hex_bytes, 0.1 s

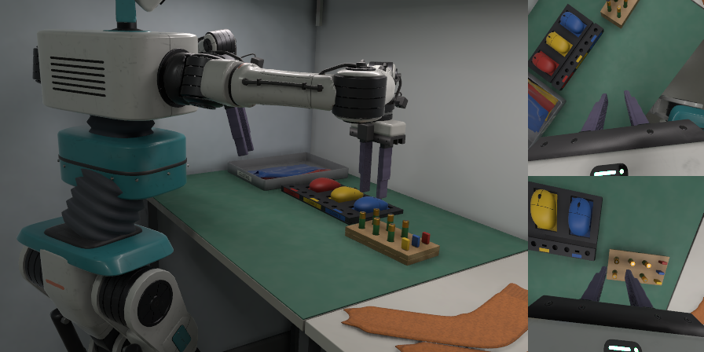R 260 363 1181, 2 100 1, 54 0 -84, 44. L -39 298 1289, 25 97 -7, -25 -1 -97, 39. Base. Camera 474, 1 27 96, 100 -2 0

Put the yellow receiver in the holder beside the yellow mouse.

7B28FC80D8067F57FEAC9800800800800800800B18800800800
